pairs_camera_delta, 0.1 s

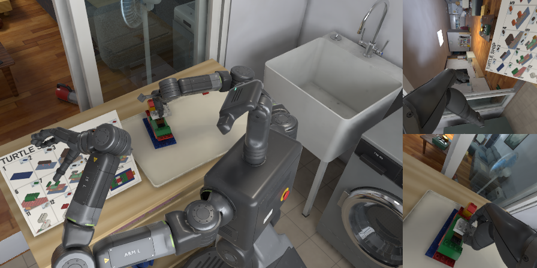R -176 -92 1567, -5 69 72, -38 -68 63, 15, tips 14 26 124, 15 67 125, 7 45 63, -10 43 56, -22 42 51. L -404 70 1012, -73 65 20, 51 72 -46, 96, tips 15 12 123, 21 -106 124, 4 -106 125, -13 -107 122, -28 -104 102. Base. Camera 1201, 4 -70 -72

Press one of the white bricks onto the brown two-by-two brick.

R: position x=+2 y=+0 z=+0 grip=-15 thumb thumb_x=+1 thumb_y=+17 thumb_z=-5 index index_x=+2 index_y=-17 index_z=-5 middle middle_x=+0 middle_y=+0 middle_z=+0 ring ring_x=+0 ring_y=+0 ring_z=+0 little little_x=+0 little_y=+0 little_z=+0 | L: position x=+0 y=+0 z=+0 rotation rx=+0.1 ry=-0.1 rz=+0.1 | base forward=+0 left=+0 turn_left=+0.0
